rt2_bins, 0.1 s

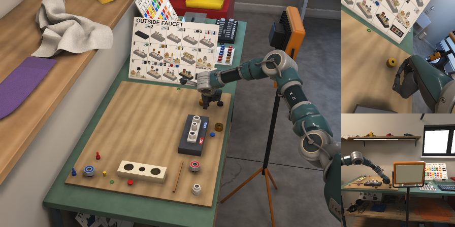R 35 -809 37, -1 -1 -100, -75 -66 1, 4, tips 18 33 107, 18 59 108, 6 44 63, -10 42 56, -22 41 51. Base. Camera 895 458 1152, -37 -70 -60, -88 47 0

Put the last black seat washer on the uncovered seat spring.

0 132 132 137 128 128 142 255 128 128 128 128 128 128 128 128 128 128 128 128 128 128 128 128 128 128
